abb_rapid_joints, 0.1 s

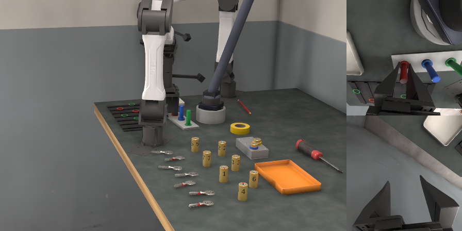R joints 12 -2 104 71 90 14, 301 -236 976, 10 3 -99, 3 100 3, 75. L joints 69 1 127 52 91 104, 117 37 872, 1 0 -100, -57 82 -1, 23. Camera -741 1737 1481, 43 -85 -31, -89 -46 2
T_ROB_R: MoveAbsJ [12.1,-1.6,104.5,70.9,89.5,14.0], vmax, fine, tool0;
T_ROB_R: g_MoveTo 75.0;
T_ROB_L: MoveAbsJ [69.1,0.7,127.0,51.8,90.6,103.9], vmax, fine, tool0;
T_ROB_L: g_MoveTo 22.8;

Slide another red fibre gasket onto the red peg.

T_ROB_L: g_MoveTo 34.7;
